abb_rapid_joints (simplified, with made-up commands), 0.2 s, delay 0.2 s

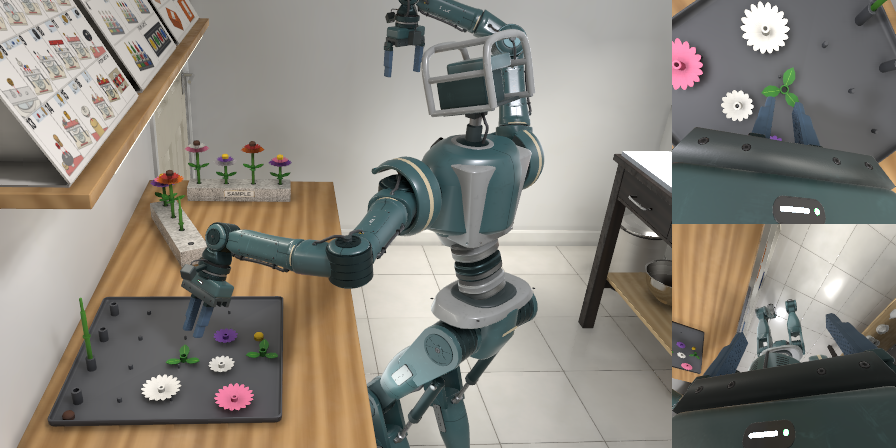R joints 160 15 -131 67 -26 108 -143, 395 -132 485, 0 0 -100, 0 -100 0, 110. L joints 91 120 -98 105 -118 80 84, 182 696 76, -5 43 -90, 100 10 0, 26. Torso joints 388. Base. Camera -841 1236 899, 66 -61 -45, -66 -75 4
T_ROB_R: MoveAbsJ [159.9,14.9,-131.2,67.5,-25.9,107.8,-142.8], v10, fine, tool0;
T_ROB_R: g_MoveTo 110.0;
T_ROB_L: MoveAbsJ [90.8,120.4,-97.7,104.6,-118.0,79.8,83.7], v10, fine, tool0;
T_ROB_L: g_MoveTo 25.6;
Set_torso [388.1];
Set_base [0.0,0.0,0.0];

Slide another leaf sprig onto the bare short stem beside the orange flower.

T_ROB_L: MoveAbsJ [90.4,119.1,-100.7,100.4,-118.2,75.5,82.6], v150, fine, tool0;
Set_base [0.1,0.0,0.0];
